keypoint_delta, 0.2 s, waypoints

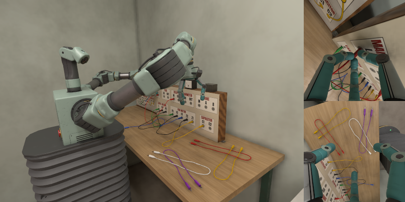R 156 179 736, 6 100 -2, -98 7 18, 95, tips 0 -56 147, 48 28 146, -48 28 146. L 10 296 1443, 54 77 33, 65 -64 41, 8, tips 0 17 147, 8 -5 143, -8 -5 143. Base. Camera 1330, -1 24 97, 100 6 0

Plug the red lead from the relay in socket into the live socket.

R501501501505499499496500500t500499500i500500500m500501500 L496503498497502499503496503t500500500i485507490m514508491 B500500500
